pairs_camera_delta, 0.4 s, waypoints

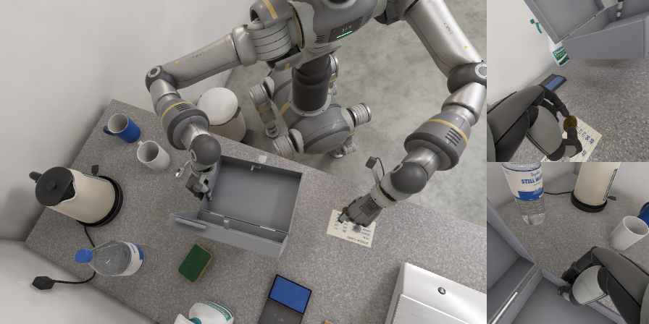R -105 105 869, 40 70 59, -83 0 55, 0, tips 12 33 104, 18 43 106, 3 46 106, -10 45 102, -24 42 91. L 286 138 837, -9 25 96, 70 -68 24, 11, tips 14 -22 91, 15 -54 93, 5 -38 54, -9 -35 49, -18 -35 44. Camera 1861, -16 -34 -93

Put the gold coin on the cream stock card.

R: position x=-3 y=+0 z=-1 rotation rx=-0.7 ry=+2.4 rz=-0.2 thumb thumb_x=+7 thumb_y=+37 thumb_z=-22 index index_x=-3 index_y=-24 index_z=-15 middle middle_x=+2 middle_y=-20 middle_z=-12 ring ring_x=+1 ring_y=-7 ring_z=-3 little little_x=+0 little_y=-4 little_z=-2 | L: position x=+7 y=+39 z=+35 rotation rx=+0.2 ry=-1.9 rz=+0.8 grip=-11 thumb thumb_x=+0 thumb_y=-4 thumb_z=-2 index index_x=+1 index_y=+7 index_z=-3 middle middle_x=+0 middle_y=+0 middle_z=+0 ring ring_x=+0 ring_y=+0 ring_z=+0 little little_x=+0 little_y=+1 little_z=+1
